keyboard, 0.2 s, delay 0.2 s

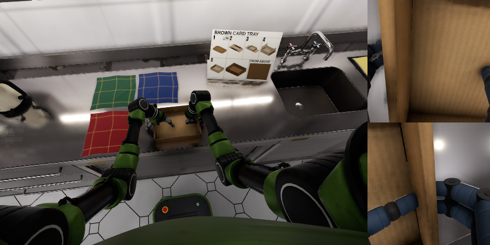R 94 856 475, 36 93 5, 92 -37 13, 3, tips 0 -18 126, 12 2 130, -12 2 130. L -137 858 445, 0 100 1, 99 0 14, 126, tips 0 75 145, 12 -74 147, -12 -74 146. Base. Camera 873, 0 88 48, 100 0 0

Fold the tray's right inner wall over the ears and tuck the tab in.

R> f2 x1 thumb 0 -9 3 index 0 10 6 middle 0 10 6
